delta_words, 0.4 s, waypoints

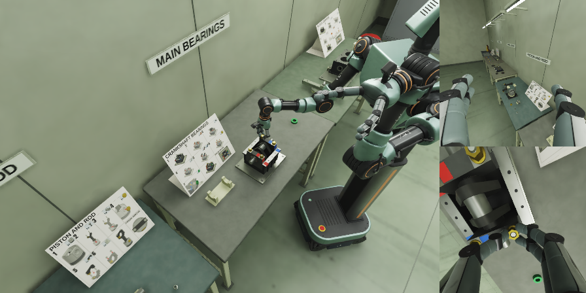R 180 1144 1029, 0 100 0, -48 0 88, 8, tips 0 -14 145, 12 12 146, -12 11 146. L 258 437 454, -90 17 -39, -39 6 92, 126, tips 0 75 145, 12 -74 147, -12 -74 147. Base. Camera 1315, -5 77 64, 100 7 0

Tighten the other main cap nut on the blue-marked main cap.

R left 2 away 1 cw 53 tipleft 1 close 8t500514494i500491497m500490496 L near 1 B500500500
